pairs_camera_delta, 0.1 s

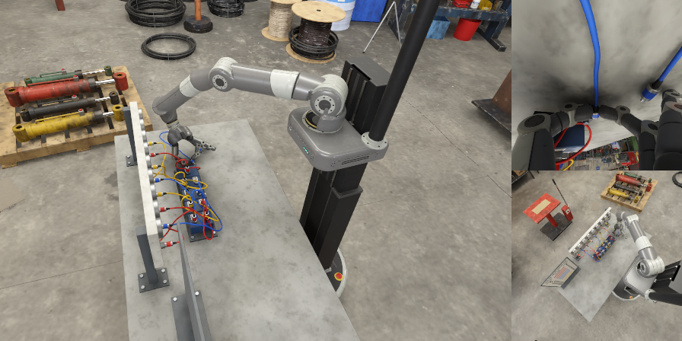R -305 -48 1665, 37 85 37, 75 -51 42, 8, tips 0 -18 158, 30 114 166, 0 13 160, -30 114 165. Base. Camera 1989, 8 -72 -69

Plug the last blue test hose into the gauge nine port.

position x=+1 y=-9 z=-9 rotation rx=+0.0 ry=+0.0 rz=-0.1 grip=-8 thumb thumb_x=+0 thumb_y=+16 thumb_z=-10 index index_x=+0 index_y=-7 index_z=+5 middle middle_x=+0 middle_y=-25 middle_z=-16 ring ring_x=+0 ring_y=-8 ring_z=+5 | base forward=+0 left=+0 turn_left=+0.0
